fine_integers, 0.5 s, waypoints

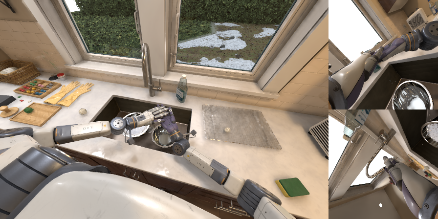R 499 170 1127, 30 36 88, 56 68 -47, 29, tips 56 104 74, 27 143 97, 4 153 102, -18 145 97, -40 121 88. L 455 210 1006, 46 -37 -81, -62 51 -59, 29, tips 56 -104 75, 27 -141 101, 5 -155 101, -18 -145 98, -40 -120 88. Base. Head 22 48. Camera 123 31 1549, 62 25 -74, 38 -93 0
49887,16997,112716,-4710,1677,-6704,2927,5567,10398,7434,2669,14322,9669,412,15329,10184,-1792,14478,9731,-3973,12075,8799,45483,21000,100629,-11811,24905,-8153,2897,5605,-10364,7472,2669,-14066,10055,473,-15456,10057,-1762,-14493,9758,-3969,-12045,8836,0,0,0,3854,8389

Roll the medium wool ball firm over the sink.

49934,16832,112811,-4680,1665,-6723,2956,5563,10422,7447,2662,14325,9664,391,15360,10169,-1751,14476,9757,-4019,12299,8479,46259,17574,100536,-11825,24917,-8130,2839,5509,-10402,7489,2672,-14380,9700,375,-15340,10276,-1766,-14481,9772,-3887,-11986,8787,-3,18,-2,3849,8389
